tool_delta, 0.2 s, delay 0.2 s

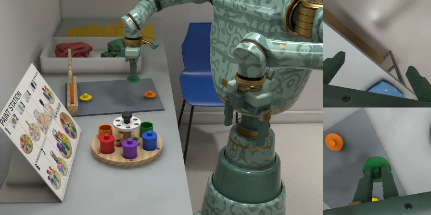R -99 689 1653, -1 100 0, -7 0 -100, 16. L 216 571 1014, -1 100 0, 54 0 -84, 110. Base. Camera 843, 1 45 89, 100 -1 0

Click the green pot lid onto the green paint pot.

R530602497500500491493 L500500500 B500500500
